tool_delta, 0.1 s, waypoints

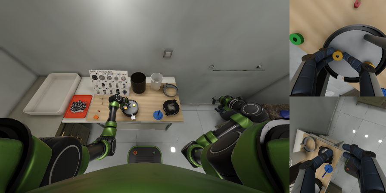R 497 606 302, 15 94 32, 45 22 -87, 24, tips 0 -21 145, 12 20 146, -12 20 146. L -197 898 423, -6 100 -5, 80 7 60, 19, tips 0 20 146, 12 -16 146, -12 -17 146. Base. Head 0 58. Camera 1822, 0 85 53, 100 0 0

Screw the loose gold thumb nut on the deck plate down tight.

R500500500500499498501t500500500i500500500m500500500 L499501500498505579498t500497499i500503500m500501499 B500499500 E498500
